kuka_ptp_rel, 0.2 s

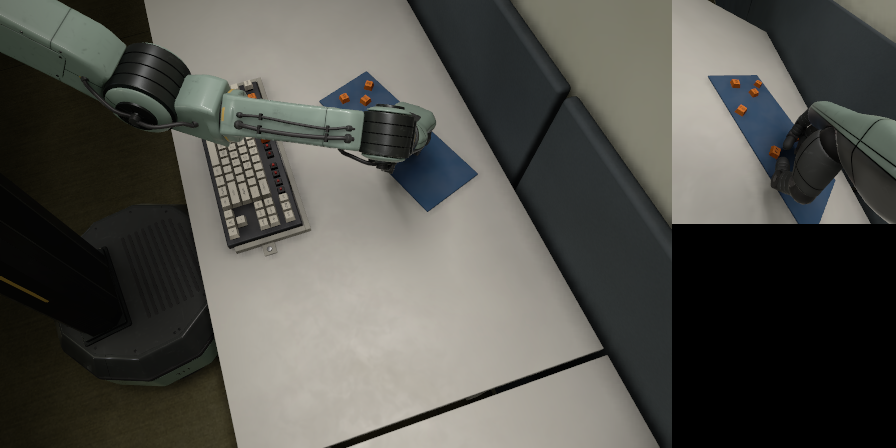R joints 39 46 45 36 -83 -77, 679 -324 830, -1 1 -100, 80 59 0, 6, tips 22 38 129, 24 75 131, 8 52 89, -13 48 79. Torso joints 632. Camera 370 -762 1620, 16 41 -90, 89 -46 -5

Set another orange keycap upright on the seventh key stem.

PTP_REL {A1 0.01, A2 0.30, A3 -0.73, A4 0.03, A5 0.31, A6 -0.24}
GRIP(6.2)
